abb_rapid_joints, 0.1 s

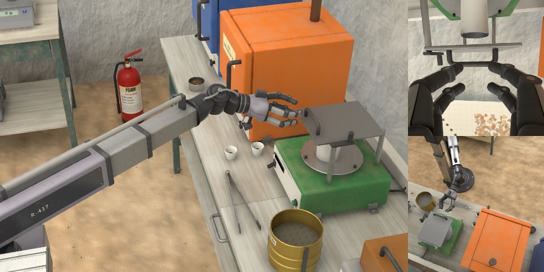R joints 59 113 152 -65 -40 -19, 405 -876 317, -10 -96 -27, 99 -11 0, 36, tips 18 -26 147, 18 26 146, -18 26 147, -18 -26 147. Torso joints 913. Camera -901 -314 1288, 78 -17 -60, -22 -98 -1
MoveAbsJ [59.3,113.2,151.8,-65.3,-39.6,-19.5], vmax, fine, tool0;
g_MoveTo 35.9;
Set_thumb [18.4,-25.9,146.6];
Set_index [18.4,26.0,146.5];
Set_middle [-18.4,25.7,146.7];
Set_ring [-18.4,-26.1,146.8];
Set_torso [912.6];

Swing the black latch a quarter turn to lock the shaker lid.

MoveAbsJ [59.3,113.8,152.3,-63.9,-39.9,-20.6], vmax, fine, tool0;
g_MoveTo 36.3;
Set_thumb [18.4,-25.9,146.7];
Set_index [18.4,26.4,146.8];
Set_middle [-18.4,25.6,147.0];
Set_ring [-18.4,-26.0,147.0];
Set_torso [937.7];
